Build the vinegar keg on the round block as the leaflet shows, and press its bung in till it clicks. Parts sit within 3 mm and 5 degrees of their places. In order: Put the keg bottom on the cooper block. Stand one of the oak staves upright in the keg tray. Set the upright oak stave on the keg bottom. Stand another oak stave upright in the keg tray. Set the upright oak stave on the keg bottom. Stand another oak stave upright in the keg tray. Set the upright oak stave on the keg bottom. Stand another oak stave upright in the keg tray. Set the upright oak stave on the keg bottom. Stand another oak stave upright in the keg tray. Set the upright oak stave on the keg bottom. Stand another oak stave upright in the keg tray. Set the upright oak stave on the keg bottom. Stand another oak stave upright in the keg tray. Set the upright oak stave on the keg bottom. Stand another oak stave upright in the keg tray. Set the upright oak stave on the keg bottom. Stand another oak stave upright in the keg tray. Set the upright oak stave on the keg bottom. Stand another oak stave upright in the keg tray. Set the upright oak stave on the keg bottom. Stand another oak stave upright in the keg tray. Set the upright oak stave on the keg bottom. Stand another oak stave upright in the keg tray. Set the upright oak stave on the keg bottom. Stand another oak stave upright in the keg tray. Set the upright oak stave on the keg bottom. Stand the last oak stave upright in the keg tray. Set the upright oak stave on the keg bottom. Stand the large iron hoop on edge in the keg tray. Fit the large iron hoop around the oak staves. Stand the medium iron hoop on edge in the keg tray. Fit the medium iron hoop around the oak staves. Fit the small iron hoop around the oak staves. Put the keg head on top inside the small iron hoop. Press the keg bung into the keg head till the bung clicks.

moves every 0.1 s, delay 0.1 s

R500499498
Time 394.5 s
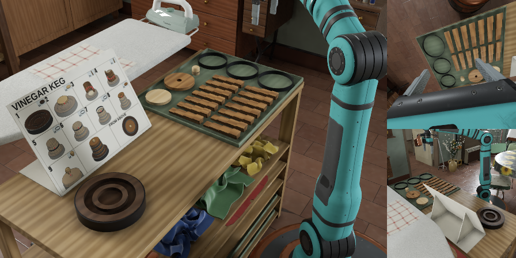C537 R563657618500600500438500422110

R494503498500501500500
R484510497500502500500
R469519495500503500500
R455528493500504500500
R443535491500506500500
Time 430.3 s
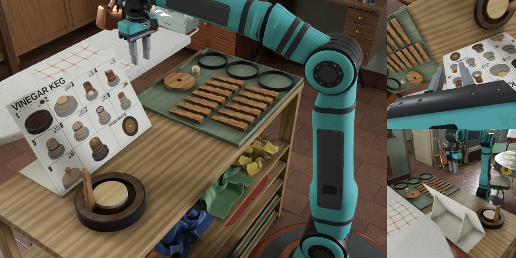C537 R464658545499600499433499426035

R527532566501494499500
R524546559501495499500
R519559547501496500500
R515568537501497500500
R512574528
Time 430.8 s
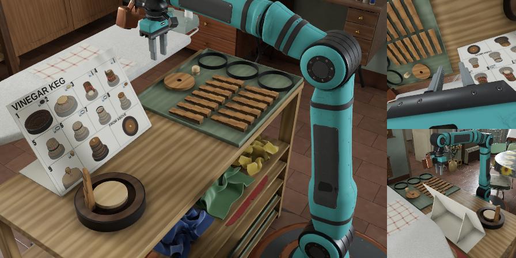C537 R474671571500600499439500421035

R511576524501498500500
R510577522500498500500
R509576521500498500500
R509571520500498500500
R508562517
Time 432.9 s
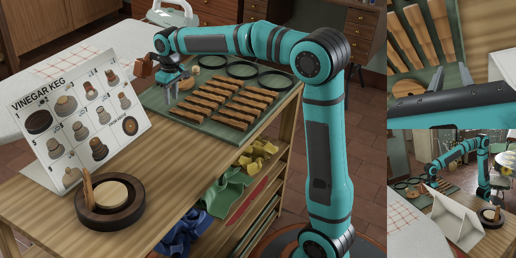C537 R481723588500600500442500418035

R500499499
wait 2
R504506497
R507513495
R508520494500499500500
R506521495
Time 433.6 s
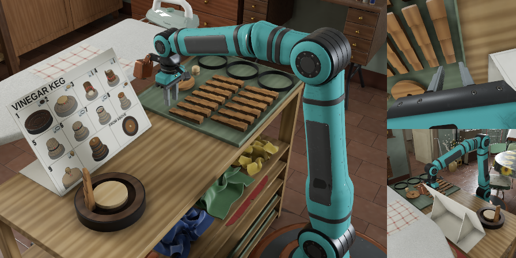C537 R482724587499600500442500418035

R504521497
R502519499
R501512499
hold
R501501499
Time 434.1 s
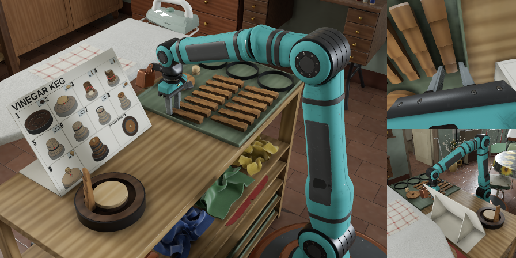C537 R483733586500600500443500418035

hold
R501499500500500500479
hold
hold
hold
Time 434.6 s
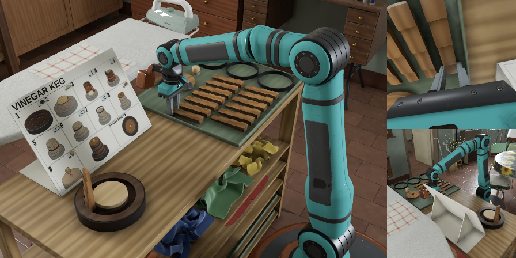C537 R483733586500600500443500418025

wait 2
R501486499
R501472499
R501457501503502501500
R500451503506504502500
R500454507511507505500
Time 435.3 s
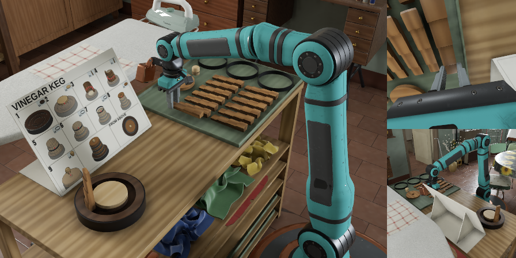C537 R483725586499600501442501418025

R501461510516509507500
R502469511519510508500
R503474510520511509500
R504477509521511509500
R505479508521512509500
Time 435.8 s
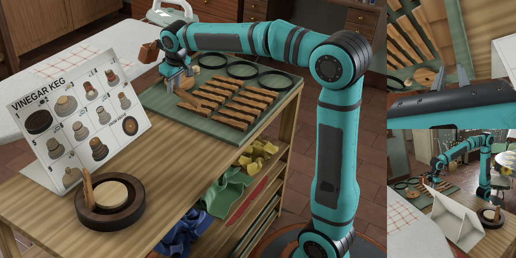C537 R484711590491597524432512428025

R505480506521512509500
R505480505521512509500
R506481503521511509500
R507481501520511509500
R506481499520511509500
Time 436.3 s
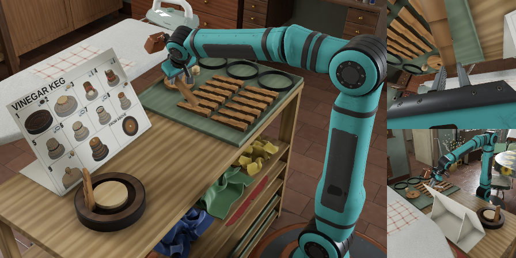C537 R486703593487584553419521446025

R507482498520511509500
R507483497521511509500
R508483496521512509500
R508485494521512509500
R508485493520512509500
